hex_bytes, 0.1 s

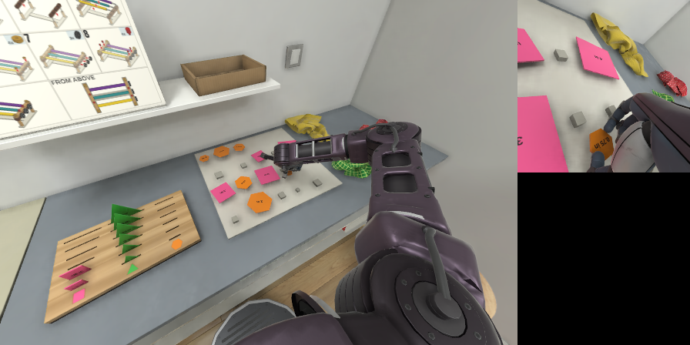R 122 528 488, 0 100 0, 56 0 83, 16, tips 14 20 90, 14 59 92, 5 38 54, -9 35 49, -18 34 44. Base. Head -28 47. Camera 556, 0 73 68, 100 0 0

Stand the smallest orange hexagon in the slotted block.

83D8238048038017E4FE6800800800800800800800800800800800800800800800800800800800800
